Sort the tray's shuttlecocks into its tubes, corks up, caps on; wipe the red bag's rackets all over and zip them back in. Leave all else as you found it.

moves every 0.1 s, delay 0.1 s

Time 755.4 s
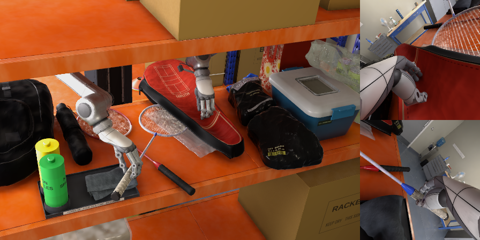C534 R464742534500596472594491467019t520560631i526594636m506597636r488597631e382667614 L535757653501600499471501596044t514476634i524411635m506419635r489423630e586693745

R495497473t504534477
R495496473t504534477
R495497474t504534477
R495498475t504534476
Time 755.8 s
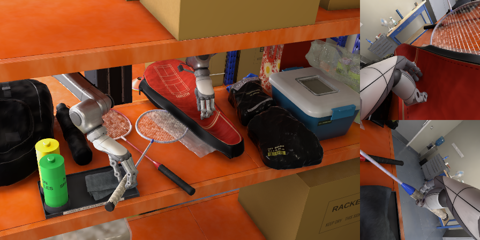C534 R461742522499596471594491467019t520560631i526594636m506597636r488597631e389670611 L535757653501600499471501596044t514476634i524411635m506419635r489423630e586693745

R497498476499500500500t504535476
R498497477t504535476r501493500
R498498479500499499500t504535476r501493500
R498499482t504535476
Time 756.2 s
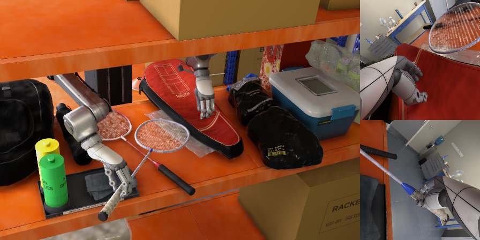C534 R459741510499596471594490467019t520560631i525594636m506596636r488596631e397677608 L535757653501600500472501596044t514476634i525412635m506420635r489423630e586693745

R499499489501500500500t504535476r501493501
Rt504535476
Rt504535476
Rt504535476
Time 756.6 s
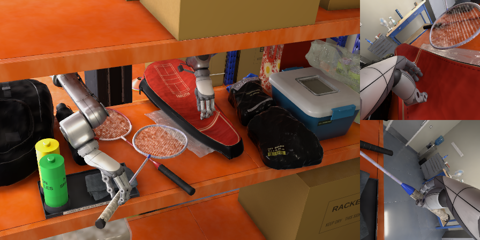C534 R459742505500596472594490468019t520560631i525594636m506596636r488596631e406682607 L535757653501600500472500596044t514476634i525412635m506420635r489423630e586693745

Rt504535476
R500498512501498499500t503535476 Lt499506501i500498501m500497501r500494502
R500497526503495498500t503535476 Lt497516501i500491501m500487501r500483502
R499498541505492498500t503535476e467486506 Lt496525500i500484500m500478500r500481502
